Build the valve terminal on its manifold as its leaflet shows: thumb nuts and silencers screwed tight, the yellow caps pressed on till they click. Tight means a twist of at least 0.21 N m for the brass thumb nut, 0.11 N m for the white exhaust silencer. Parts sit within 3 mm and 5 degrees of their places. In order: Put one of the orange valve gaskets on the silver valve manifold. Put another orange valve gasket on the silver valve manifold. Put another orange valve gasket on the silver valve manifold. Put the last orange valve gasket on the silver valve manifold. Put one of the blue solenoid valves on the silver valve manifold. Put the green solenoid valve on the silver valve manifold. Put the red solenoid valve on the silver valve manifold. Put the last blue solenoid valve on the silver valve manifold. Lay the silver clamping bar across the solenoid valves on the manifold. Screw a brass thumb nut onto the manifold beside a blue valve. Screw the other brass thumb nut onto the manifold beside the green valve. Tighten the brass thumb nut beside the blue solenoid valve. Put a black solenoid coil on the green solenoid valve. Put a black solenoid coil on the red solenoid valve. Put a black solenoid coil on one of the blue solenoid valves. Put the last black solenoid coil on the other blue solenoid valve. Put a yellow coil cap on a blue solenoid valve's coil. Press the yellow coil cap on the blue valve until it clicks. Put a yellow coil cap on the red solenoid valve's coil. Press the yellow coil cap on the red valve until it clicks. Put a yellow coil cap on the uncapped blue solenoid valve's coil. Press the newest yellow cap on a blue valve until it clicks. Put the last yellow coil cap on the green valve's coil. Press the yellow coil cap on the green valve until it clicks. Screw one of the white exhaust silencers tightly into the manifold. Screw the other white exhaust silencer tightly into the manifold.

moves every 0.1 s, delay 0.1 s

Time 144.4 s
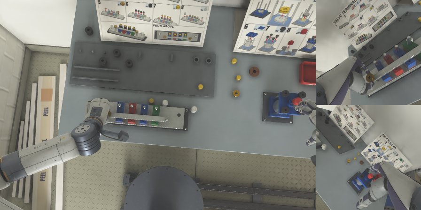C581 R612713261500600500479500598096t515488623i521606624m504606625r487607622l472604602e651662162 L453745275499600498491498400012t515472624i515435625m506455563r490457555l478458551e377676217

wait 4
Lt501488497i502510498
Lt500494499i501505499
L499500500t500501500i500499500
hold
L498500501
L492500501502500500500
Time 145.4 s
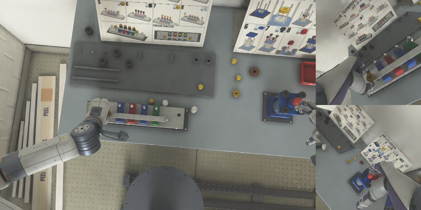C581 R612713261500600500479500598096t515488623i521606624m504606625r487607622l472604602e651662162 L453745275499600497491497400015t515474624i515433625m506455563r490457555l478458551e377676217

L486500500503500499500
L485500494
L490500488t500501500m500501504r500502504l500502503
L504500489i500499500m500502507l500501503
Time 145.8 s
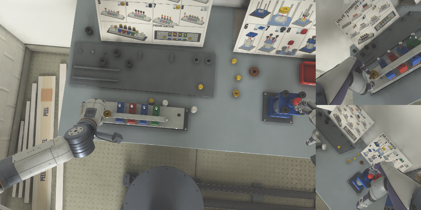C581 R612713261500600500479500598096t515488623i521606624m504606625r487607622l472604602e651662162 L448745274500600500491500400014t515474624i515433625m506455563r490457556l478458551e375674212

L517500494m500501509r500502507l501502506
L525500496m500500506l501501503
L528500494i501502500r500501504
L523500506i502508499r500500502l500500502
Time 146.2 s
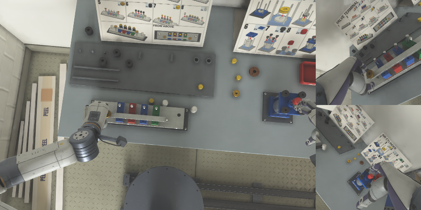C581 R612713262500600500479500598096t515488623i521606624m504606625r487607622l472604602e651662162 L453745272500600500492500400019t515474624i513423626m507457572r490459563l478460556e376676214

L513500521500501500500i502511499m500500501r500500502
L495500524
L481501514i499501500m500500501l500500501
L474500507i499499500m500500501r500500501
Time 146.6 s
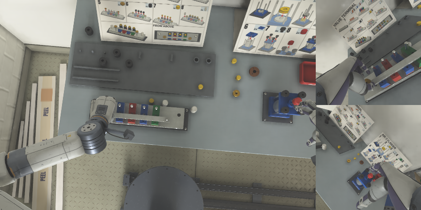C581 R612713261500600500479500598096t515488623i521606624m504606625r487607622l472604602e651662162 L457745277500600500491500400016t517477624i516434625m507457573r490459565l478460558e379679220

L473500506l501500501
L478500494t491492499
L487501479t493488498l501501501
L505501477t498495499
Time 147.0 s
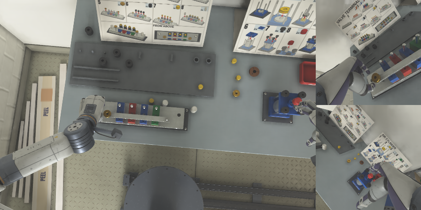C581 R612713261500600500479500598096t515488623i521606624m504606625r487607622l472604602e651662162 L448745276500600500491500400016t514476624i515432625m507457574r490459566l479460559e376675213

L519500486t501499500
L526499493t502502501e509509521
L527500494t502502501i501503500e510510521
L522500507i502509499e511509522
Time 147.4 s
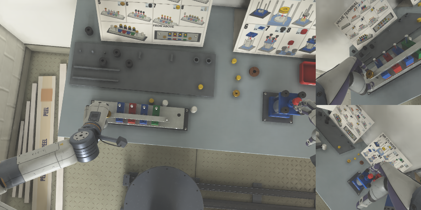C581 R612713262500600500479500598096t515488623i521606624m504606625r487607622l472604602e651662162 L453745272500600501491501400019t514474624i513423626m507457574r490459566l479461559e376676214

L512501521i502511499
L495500523
L481500513i500501500
L474500507i500498500
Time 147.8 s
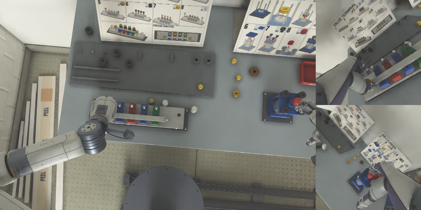C581 R612713261500600500479500598096t515488623i521606624m504606625r487607622l472604602e651662162 L457745277500600500491500400016t517476625i516434625m507457574r490459566l479461559e379679220

L472500506
L477500494t491492498
L487501479t493488498
L505501476t498495499
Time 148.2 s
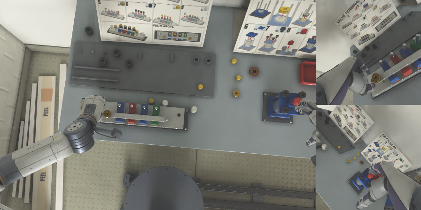C581 R612713261500600500479500598096t515488623i521606624m504606625r487607622l472604602e651662162 L448745276500600500491500400017t515476624i516432625m507457574r490459566l479461559e376675213

L519500486t501500500
L526499493
L527501494
L521501507i502510499
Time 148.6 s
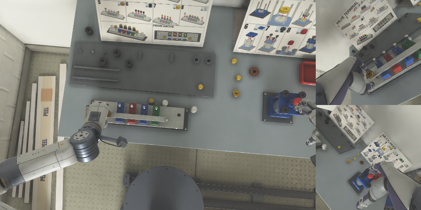C581 R612713262500600500479500598096t515488623i521606624m504606625r487607622l472604602e651662162 L453745271500600501491501400019t514474624i514423626m507457574r490459566l479461559e376676214

L512500522i501512499e510505521
L495499523i500505500
L482500513i499500500
L474501507
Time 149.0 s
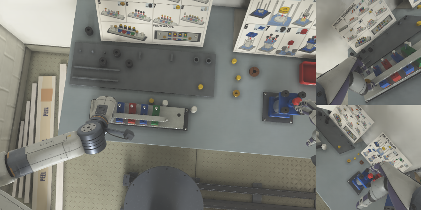C581 R612713261500600500479500598096t515488623i521606624m504606625r487607622l472604602e651662162 L457745277500600500491500400016t517476624i515434625m507457574r490459566l479461559e379679220

L472500506i500498500
L477500494t491493499
L487500479t493489499
L505501477t498496500
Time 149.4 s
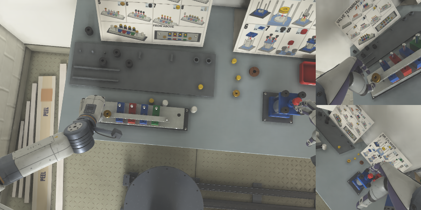C581 R612713261500600500479500598096t515488623i521606624m504606625r487607622l472604602e651662162 L448745276500600500491500400017t514476624i515432625m507457574r490459566l479461559e376675213

L518500486t501499500
L525500493t502501500
L527501494
L522501507i502509499
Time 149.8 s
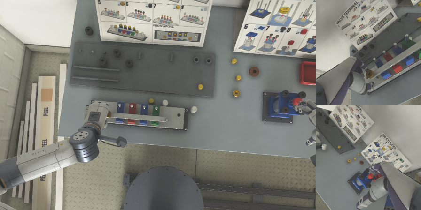C581 R612713262500600500479500598096t515488623i521606624m504606625r487607622l472604602e651662162 L453745271500600501491501400019t515474624i514423626m507457574r490459566l479461559e376676214

L512500522i501512499
L496499523i500505499
L482500513i500501500
L474500507i500498500
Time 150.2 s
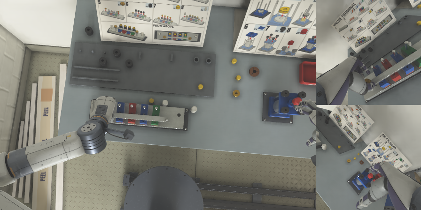C581 R612713261500600500479500598096t515488623i521606624m504606625r487607622l472604602e651662162 L457746277500600500491500400016t517476625i515434625m507457574r490459566l479461559e379680220

L472500506
L477501494t491493499
L487501479t493489498
L505501477t498495499
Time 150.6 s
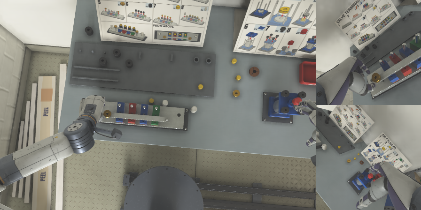C581 R612713261500600500479500598096t515488623i521606624m504606625r487607622l472604602e651662162 L448746276500600500491500400017t515476624i515432625m507457574r490459566l479461559e376676213

L519499486t501499500e505504511
L526500493
L527501494t502501501i501504500
L521501507i502510499
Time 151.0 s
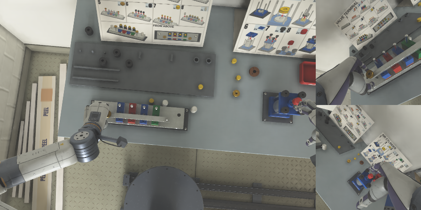C581 R612713262500600500479500598096t515488623i521606624m504606625r487607622l472604602e651662162 L454746272500600501491501400019t514474624i514423626m507457574r490459566l479461559e376676214

L511500522i502512499
L495499523i501505499
L482500513i499500500
L474500507i499498500
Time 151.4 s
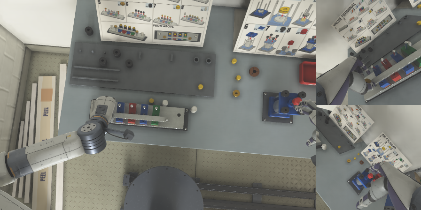C581 R612713261500600500479500598096t515488623i521606624m504606625r487607622l472604602e651662162 L457746277500600500491500400016t518476625i516434625m507457574r490459566l479461559e379679220

L473500507t494497499
L481501500t491493498
L494501491t492488497
L508502487
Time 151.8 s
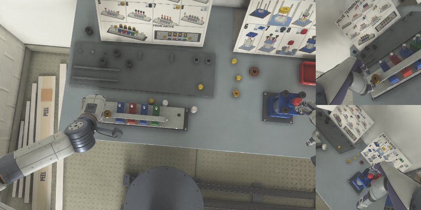C581 R612713261500600500479500598096t515488623i521606624m504606625r487607622l472604602e651662162 L449746278500600500491500400017t515476624i515432625m507457574r490459566l479461559e376676214

L514500491t500499500
L511499496t502502501
L505500499
hold
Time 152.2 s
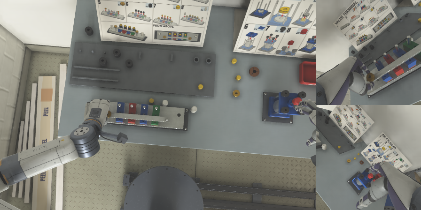C581 R612713261500600500479500598096t515488623i521606624m504606625r487607622l472604602e651662162 L453746274500600500491500400015t514474624i515432625m507457574r490459566l479461559e376677215

hold
hold
L493500501
L487500501
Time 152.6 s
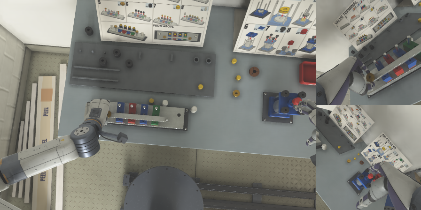C581 R612713261500600500479500598096t515488623i521606624m504606625r487607622l472604602e651662162 L453746275500600500491500400015t515475624i515432625m507457574r490459566l479461559e377677215

L484500495
L489500489
L503500490
L518500494
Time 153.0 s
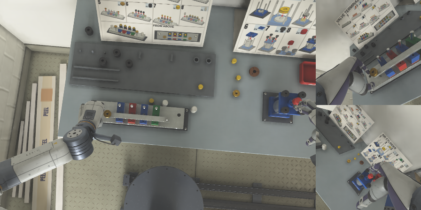C581 R612713261500600500479500598096t515488623i521606624m504606625r487607622l472604602e651662162 L448746272500600500491500400015t515475624i515432625m507457574r490459566l479461559e374674210

L526500495
L528500494e511512521
L522500507i502509499e512508523
L512500522i502511499
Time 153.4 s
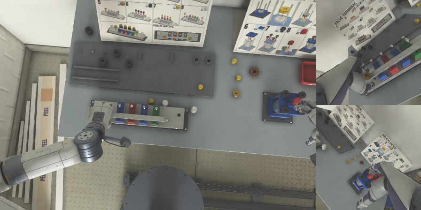C581 R612713262500600500479500598096t515488623i521606624m504606625r487607622l472604602e651662162 L456746271500600500491500400019t515475624i514426626m507457574r490459566l479461559e377678216

L495500524i501505499
L481501513i499500500
L474500507i500498500
L472500506t495497500
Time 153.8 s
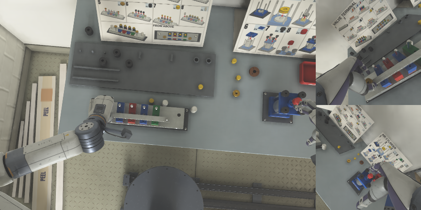C581 R612713262500600500479500598096t515488623i521606624m504606625r487607622l472604602e651662162 L455746277500600500491500400019t522479625i515433625m507457574r490459566l479461559e379678219

L478500494t491492499i500499500
L487500479t493488498
L505501476t498495499
L518500486t501499500
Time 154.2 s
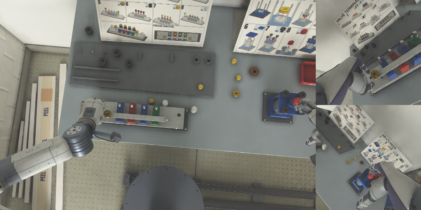C581 R612713262500600500479500598096t515488623i521606624m504606625r487607622l472604602e651662162 L448746273500600500491500400014t513474624i515432625m507457574r490459566l479461559e375674212

L526500493t502501500
L527500495
L522500507t501501500i502509499
L511500522i502511499
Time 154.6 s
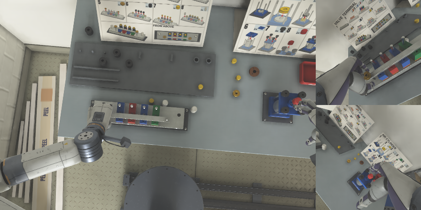C581 R612713262500600500479500598096t515488623i521606624m504606625r487607622l472604602e651662162 L456746271500600500491500400018t515474624i514426626m507457574r490459566l479461559e377678216

L495499523
L482500513i500501500
L474500507i499498500
L473501506t494497500
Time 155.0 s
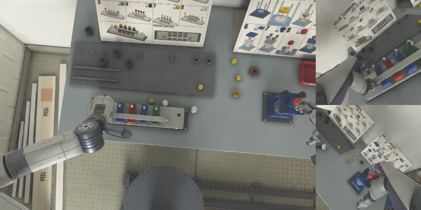C581 R612713261500600500479500598096t515488623i521606624m504606625r487607622l472604602e651662162 L455746277501600500491500400018t522478625i516434625m507457574r490459566l479461559e379679219

L477501494
L487501479t492488498
L504501477t498494499e497496493
L518500486t500499500e504503510
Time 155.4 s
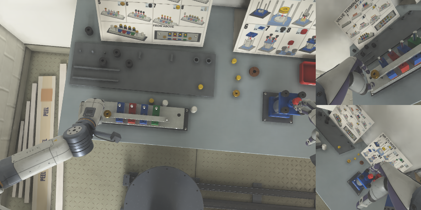C581 R612713262500600500479500598096t515488623i521606624m504606625r487607622l472604602e651662162 L448747273500600500491500400015t514474624i515432625m507457574r490459566l479461559e375675211

L526499493
L527500494t502502500
L522501507t501501500i502509500
L512500522i502512499
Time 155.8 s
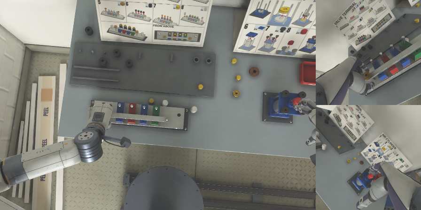C581 R612713262500600500479500598096t515488623i521606624m504606625r487607622l472604602e651662162 L456746271500600500491500400018t515474624i514426626m507457574r490459566l479461559e377677216

L495499524i501505500
L482500513i500501500
L474501507i500498500
L472501506
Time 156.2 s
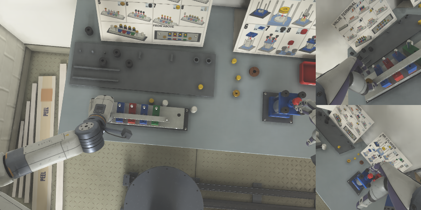C581 R612713261500600500479500598096t515488623i521606624m504606625r487607622l472604602e651662162 L455746278500600500491500400019t522479625i516433625m507457574r490459566l479461559e379678219

L477501493t491492499
L487500479t492487498
L505501477t497494499i499500500
L518500487t501500500
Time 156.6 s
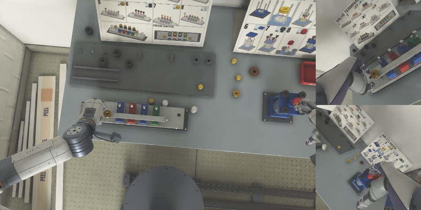C581 R612713262500600500479500598096t515488623i521606624m504606625r487607622l472604602e651662162 L448747273500600500491500400014t513473624i516432625m507457574r490459566l479461559e375675212

L526500493
L527500494
L521501507i502509499
L511500522i502511499e511504521
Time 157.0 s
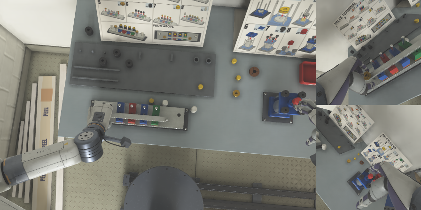C581 R612713262500600500479500598096t515488623i521606624m504606625r487607622l472604602e651662162 L456747271500600500491500400018t515474624i514426626m507457574r490459566l479461559e377678216

L495499523i501505499
L482500513i500501500
L474501507i499498500
L472501506t494497499
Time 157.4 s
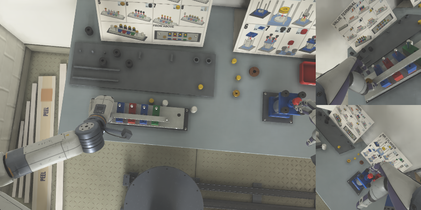C581 R612713262500600500479500598096t515488623i521606624m504606625r487607622l472604602e651662162 L455747277500600500491500400018t522478625i515434625m507457574r490459566l479461559e379678219

L477500494t491493499
L487500479t492488498
L505501477t498495499
L518500486t500499500
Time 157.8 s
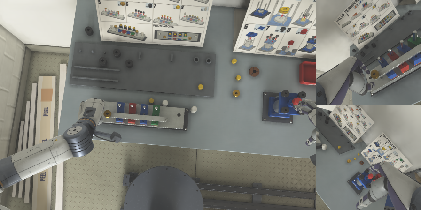C581 R612713262500600500479500598096t515488623i521606624m504606625r487607622l472604602e651662162 L448747273500600500491500400015t513474624i515432625m507457574r490459566l479461559e375674212

L526500493t502501500
L526500493t502501501i501504500
L517501501i502509499
L503500511i502511499
